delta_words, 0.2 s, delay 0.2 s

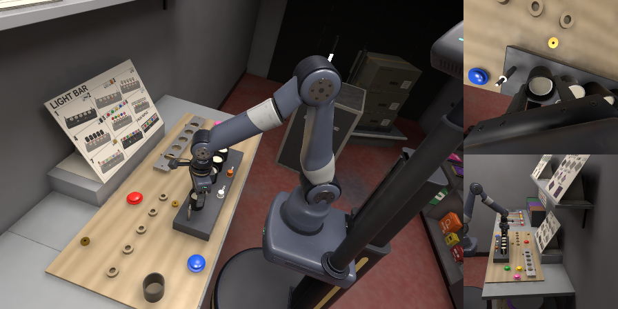R 0 683 586, 1 100 1, -32 0 95, 54. Base. Camera 795, 11 63 77, 99 -17 0

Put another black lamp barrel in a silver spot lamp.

R down 6 open 11 B500500500
